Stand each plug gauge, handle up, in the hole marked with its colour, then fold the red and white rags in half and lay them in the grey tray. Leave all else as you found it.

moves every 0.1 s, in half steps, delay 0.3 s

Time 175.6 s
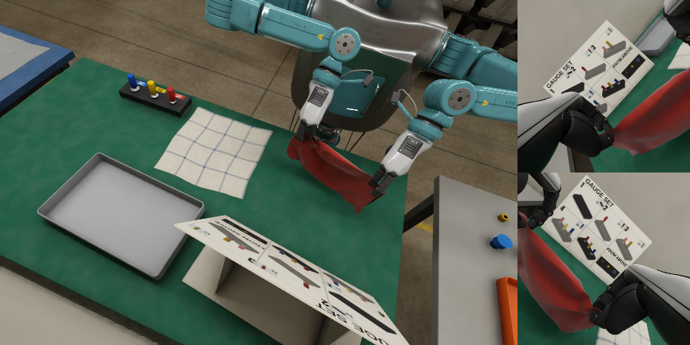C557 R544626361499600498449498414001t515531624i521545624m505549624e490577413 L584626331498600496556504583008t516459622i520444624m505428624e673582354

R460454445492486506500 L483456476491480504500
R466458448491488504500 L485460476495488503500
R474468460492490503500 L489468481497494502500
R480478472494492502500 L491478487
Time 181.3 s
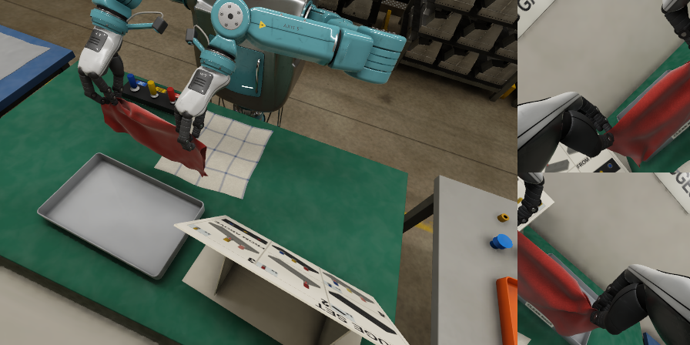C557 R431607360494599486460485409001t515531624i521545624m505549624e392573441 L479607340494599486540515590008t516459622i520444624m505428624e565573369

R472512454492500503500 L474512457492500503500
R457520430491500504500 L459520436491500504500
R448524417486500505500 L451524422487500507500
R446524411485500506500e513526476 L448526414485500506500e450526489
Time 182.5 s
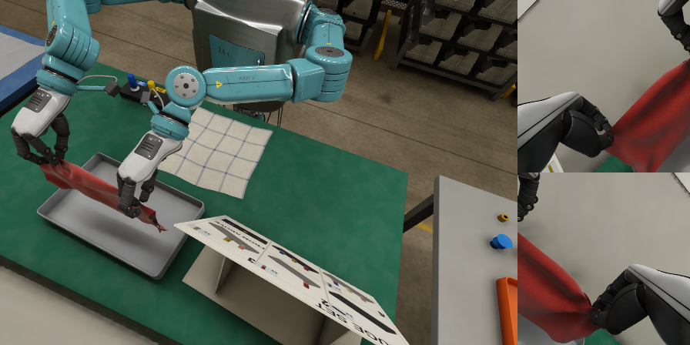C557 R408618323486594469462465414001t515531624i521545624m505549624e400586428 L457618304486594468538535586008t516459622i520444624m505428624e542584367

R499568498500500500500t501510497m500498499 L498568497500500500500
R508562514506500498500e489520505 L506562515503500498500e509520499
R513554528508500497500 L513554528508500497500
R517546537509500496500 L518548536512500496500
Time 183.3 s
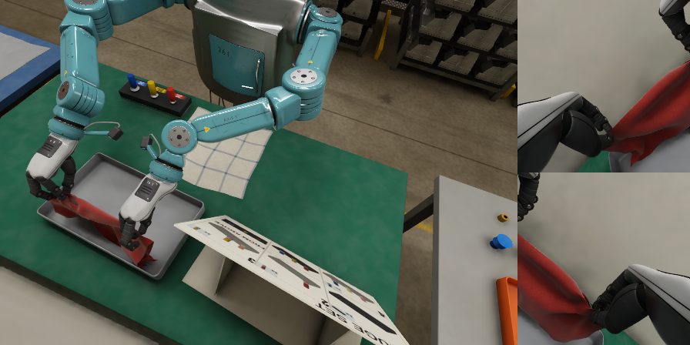C557 R405642319485594468462465414001t515531624i521545624m504549624e401599425 L453642300486594468538535586008t516459622i520444624m505428624e536598366

R517542542514500495500e485504513 L519544540513500493500
R519544540514500495500e488504511 L518544539514500495500
R516544540513500493500e489508508 L516542540514500495500
R516540536511500495500 L516538536513500493500e509504499
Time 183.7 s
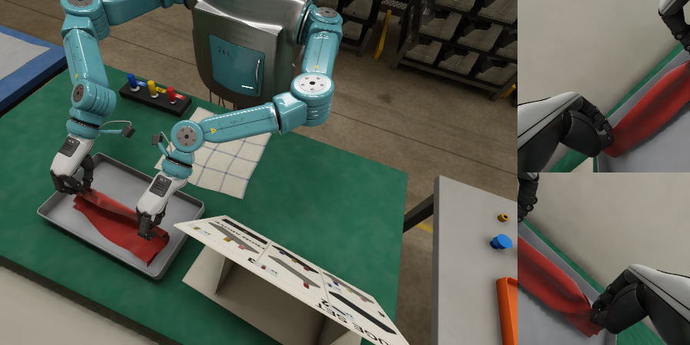C557 R408651328490597476461474412001t515531624i521545624m504549624e397602429 L457651309489596476539526588008t516459622i520444624m505428624e541600365

R513532528511500495500 L514534530511500495500e507502500
R508524521509500496500 L510524520509500496500
R506518515509500496500 L508518514509500496500
R503510508 L502510506
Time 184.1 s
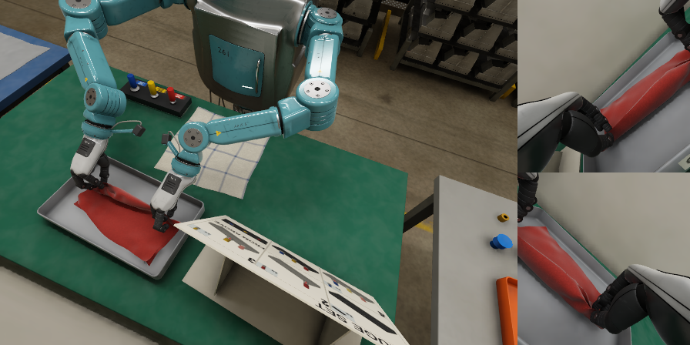C557 R412659335493598484460483410001t515531624i521545624m504549624e394603431 L461660316493598484540518590008t516459622i520444624m505428624e544602364

R501504502
L500500500
hold
hold
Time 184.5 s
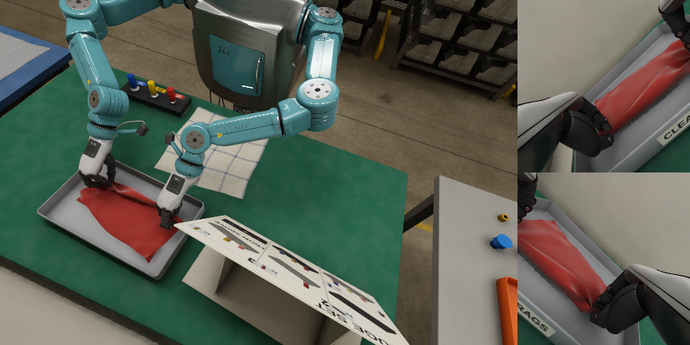C557 R414664340496599490460490409001t515531624i521545624m504549624e394604432 L463665321496599491540510591008t516459622i520444624m505428624e545603364

R497502502504500499500
R492502503506500498500
R490500503506500498500
R488500504508500497500
R489500505508500497500
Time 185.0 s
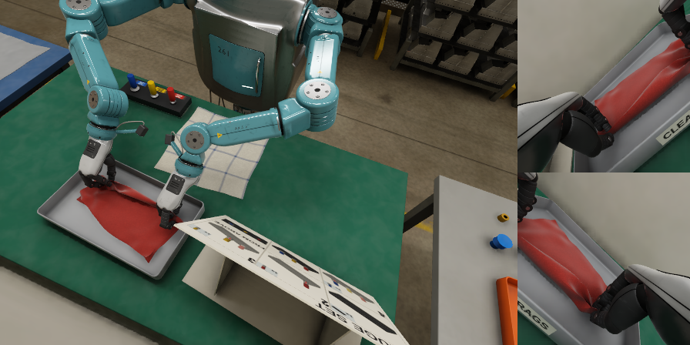C557 R414664340497600492460492409001t515531624i521545624m504549624e394604432 L463665321496599491540510591008t516459622i520444624m505428624e545603364

R491500504506500498500
R491500501
hold
hold
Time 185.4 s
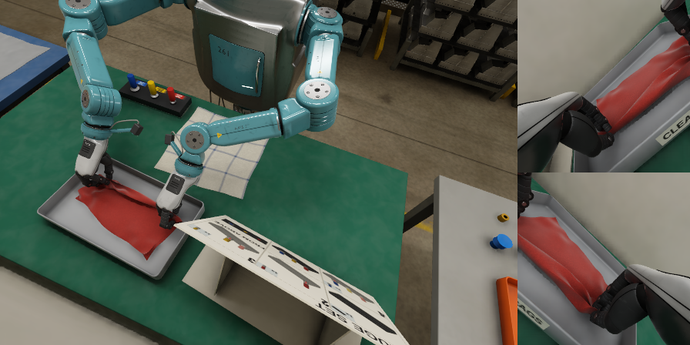C557 R412664341498600497460497409001t515531624i521545624m504549624e394603432 L463665321496599491540510591008t516459622i520444624m505428624e545603364

hold
R501500504t501509498i499497499m500501500
R501500509t500503499i500510502m500508501
R501498509t500497500i500518502m500516501
R501494509t500493501i500520502m500517501
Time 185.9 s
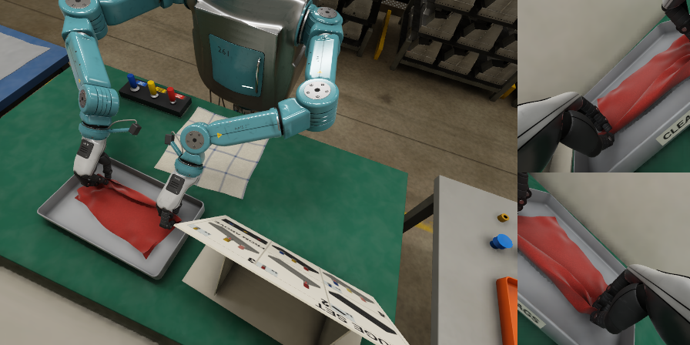C557 R411664341499600498460498409001t515531624i521545624m504549624e394603432 L463665321496599491540510591008t516459622i520444624m505428624e545603364

R505482507i500518500
R504468502i500509499
R502456486502500499500
R501452470
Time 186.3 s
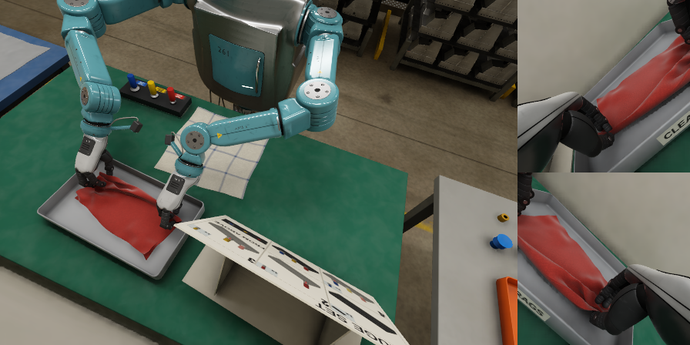C557 R412663343499600498460498409021t515528624i521563626m504565625e393603433 L463665321496599491540510591008t516459622i520444624m505428624e545603364

R500458463503500498500
R501470467
R499484481
R500494493
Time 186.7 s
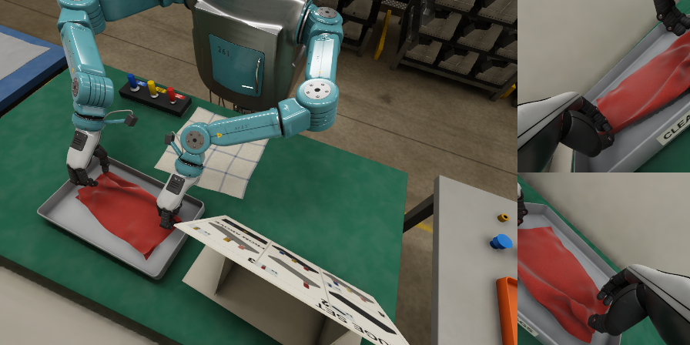C557 R412654339499600499460499409028t515525625i521569625m504568625e394600431 L463665321496599491540510591008t516459622i520444624m505428624e545603364

hold
hold
hold
hold
hold
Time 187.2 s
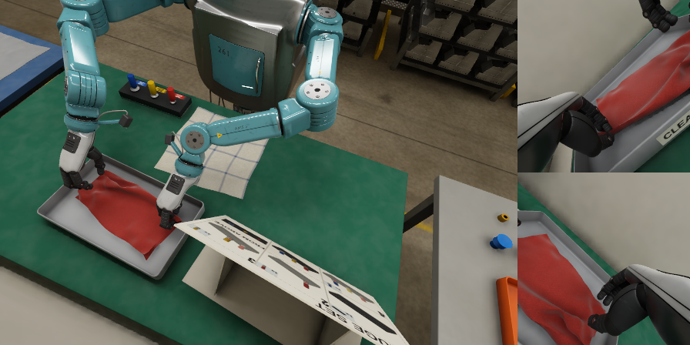C557 R412651336500600500460500409029t515525625i521569625m504568625e398598428 L463665321496599491540510591008t516459622i520444624m505428624e545603364

R497500500
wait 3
R500498500t500495500i500505500m500505500 L500498500t500499500i500501500
R500494500t500490500i500510500m500511500 L500496500t499508501i501494501
R500476500t500485500i500515500m500515500 L500494500t499517503i501486502m500500501
R502458503i500511500 L500490500t499519502i500485501
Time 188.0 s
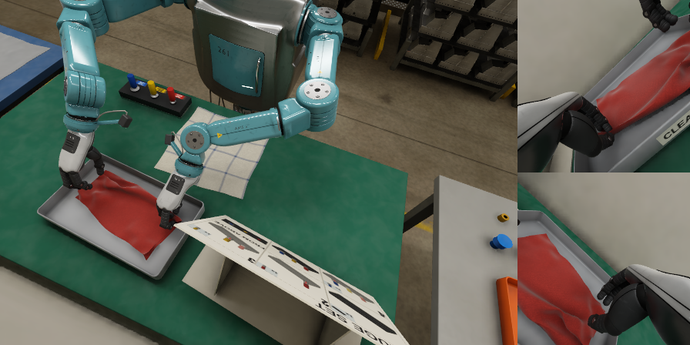C557 R412651336500600500460500409029t515525625i521569625m504568625e398598428 L463665321496599491540510591008t516459622i520444624m505428624e545603364

R513442518e489464513 L500472500
R527440537e482456520 L500450500
R542458559 L502422503
R552484573500498500500 L507404507
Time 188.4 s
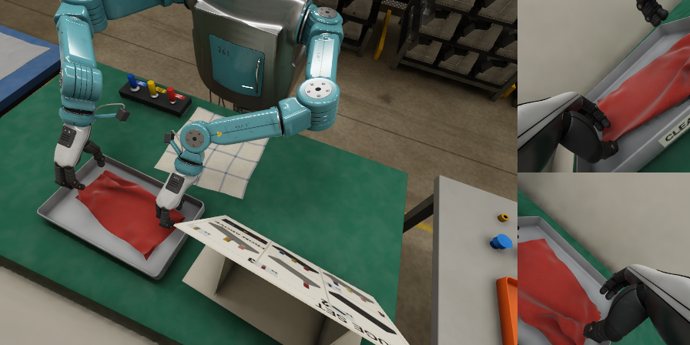C557 R412647336500600500460500409056t515512625i521583626m504582625e398596428 L463663321496599491540510591028t515473624i521432625m505428625e545602364

R560496580 L524410527502500499500e533446501
R561498582503498500500 L542428549505500497500
R562498583503498500500e483484522 L562458566506498498500
R561500582e490486514 L572482576506498498500
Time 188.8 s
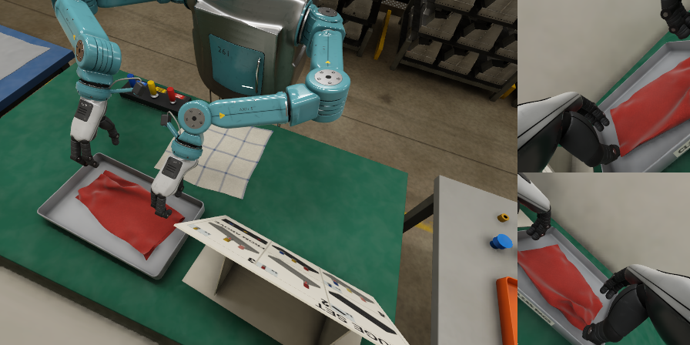C557 R421638350499600499460499408060t515509625i521584625m504584625e392590434 L464646322495599491540510591036t515479624i521428625m505428625e547595364

R558500581502498499500e492486513 L574496580508498497500
R556498578 L573498581507498495500
R544500562 L574500583507498495500
R532500541 L570500578508498497500e558488515
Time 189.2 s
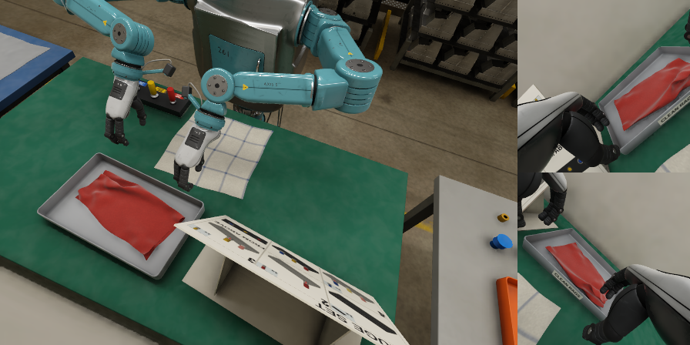C557 R434637367499600499461499408060t515509625i521584625m504584625e389587439 L477638336497600494539507592036t515479624i521428625m505428625e560588365

R518500522 L559500561508498497500e545490515
L541500544
L520502525503500498500
L506502508
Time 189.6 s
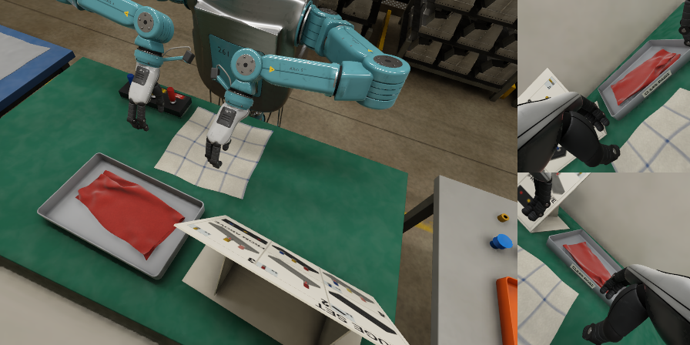C557 R443637379499600499462499408060t515509625i521584625m504584625e389585439 L492637353499600498538503592036t515479624i521428625m505428625e574586367

hold
hold
hold
R500500500
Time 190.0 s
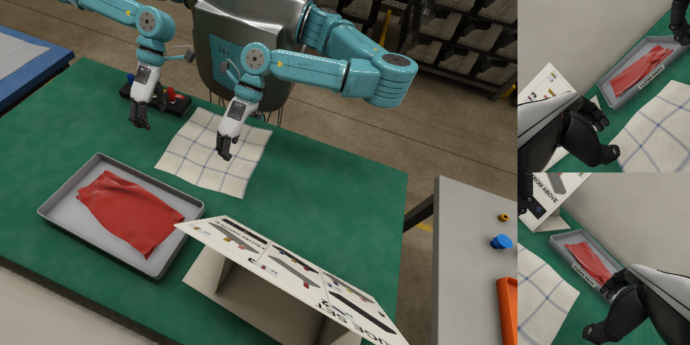C557 R443637379500600500462500408060t515509625i521584625m504584625e389585439 L496637357500600499538501592036t515479624i521428625m505428625e579585369

B496501502
B484503508
B471506515
B464507519
B468506516
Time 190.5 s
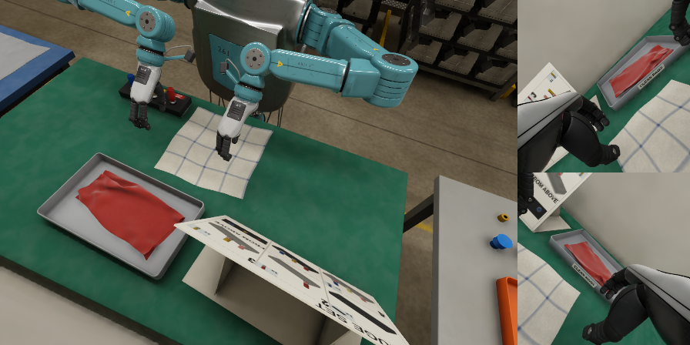C557 R443637379500600500462500408060t515509625i521584625m504584625e389585439 L496637357500600499538501593036t515479624i521428625m505428625e579585369

L499502498 B482503509
hold
hold
hold
